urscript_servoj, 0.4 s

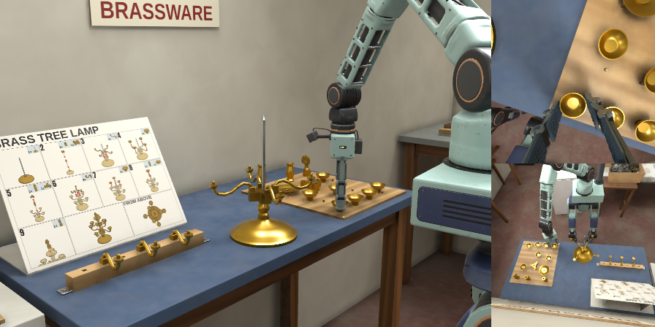R joints 39 50 9 100 -13 31 -52, 460 -265 35, 0 0 -100, 51 -86 0, 46. Torso joints 401. Base. Camera -206 958 460, 61 -76 -23, -78 -63 -1
servoj([0.6733, 0.8675, 0.1580, 1.7410, -0.2329, 0.5491, -0.9071])
rq_move(169)
set_torso([0.401])
set_base([0.000, 0.000, 0.0000])

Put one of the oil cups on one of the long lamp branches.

servoj([0.6753, 0.8557, 0.1605, 1.7450, -0.2313, 0.5567, -0.9085])
rq_move(192)
set_base([0.000, 0.000, -0.0001])
